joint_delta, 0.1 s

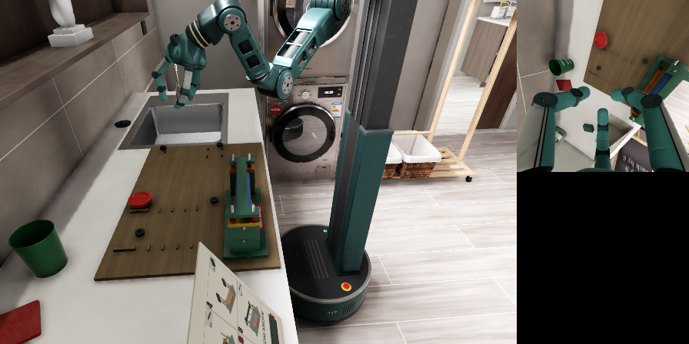R joints -45 52 95 -42 -96 -144, 554 337 385, 36 10 -93, -92 21 -33, 34, tips 0 -31 152, 20 11 151, -20 11 151. Torso joints 835. Base. Camera 410 1110 672, -6 -83 -56, -100 9 -2

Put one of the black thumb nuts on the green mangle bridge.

R519446459527546539504t500501501i503501501m497502501 B500500500
